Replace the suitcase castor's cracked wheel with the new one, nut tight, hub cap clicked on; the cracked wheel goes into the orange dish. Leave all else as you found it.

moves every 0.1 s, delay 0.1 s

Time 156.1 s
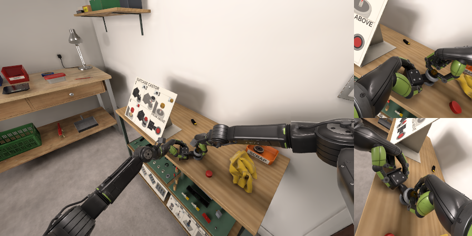C534 R530632373501600500468500595003t517535604i518563606m507543570r490541562l479539556e594551307 L512634375582557496492503400045t520483624i525422625m508423625r490457556l478459551e432611286

R499498501500549501500t502510495i502488495m500500497l500500498 L499514496
R499498501500555501500t502509496i500490496m500500497r500500497l500500498
R499499501500557500500t503508496i499491496m500500497r500501497l500500498
R499499501499558499500t503508497i500493497m500500497l500501498
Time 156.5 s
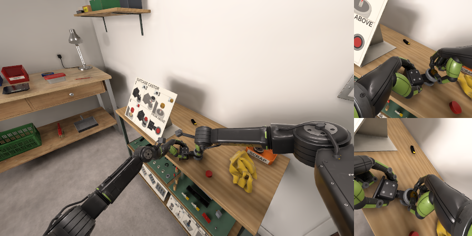C534 R530631373499600500538500592005t517533605i518562607m507543567r490541559l479540554e586555311 L512634375582557496492504400045t520483624i525422625m508423625r490457556l478459551e432611287

R499499500499558499500t502506497i501494498r500501498l500501498
R500499500499557499500t501504498i500496499
R500499500499553500500t500501499i500499499m500500501r500499500l500500501
R500499500499548500500t500499500i500501500r500499501
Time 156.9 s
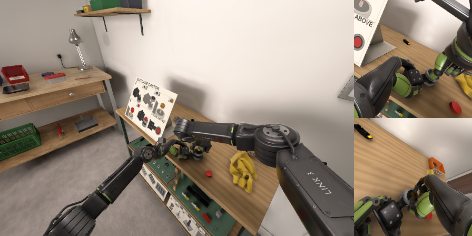C534 R530631373500600500594500535005t517532606i518562607m507543564r490542557l478541552e565560316 L512634375582557496492504400045t520483624i525422625m508423625r490457556l478459551e432611287

R501499499500523499500t500497501i500503500
R501499499500488499500i500502499
R502499500500463500500t500498499
R502500500500451500500t500499499
